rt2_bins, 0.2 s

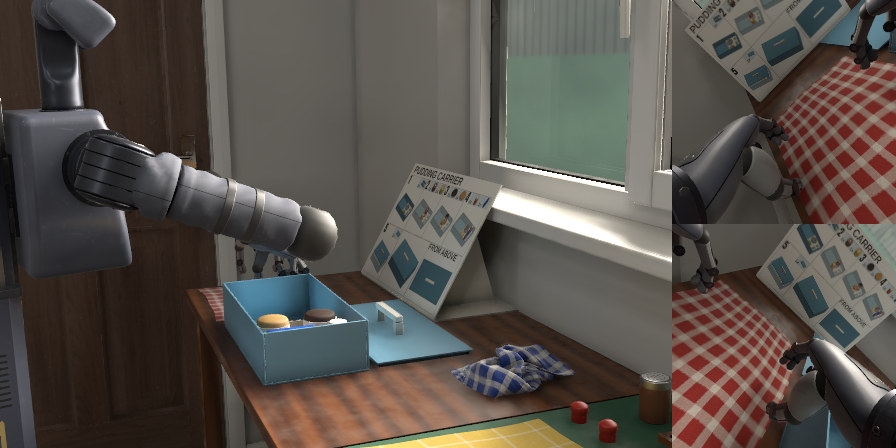R 464 15 48, 2 0 -100, 99 -11 2, 60, tips 15 10 124, 24 85 125, 6 84 125, -10 40 66, -21 39 59. L 518 218 48, 1 -1 -100, -92 39 -1, 60, tips 15 -9 124, 24 -84 125, 6 -85 126, -10 -40 66, -21 -39 60. Base. Camera -296 -1490 508, 51 84 -19, 85 -52 -3

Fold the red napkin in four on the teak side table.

0 128 129 118 128 128 126 95 128 128 128 128 128 128 128 128 128 128 128 128 128 128 128 128 129 118 128 128 128 94 128 128 128 128 128 128 128 128 128 128 128 128 128 128 128 128 128 128
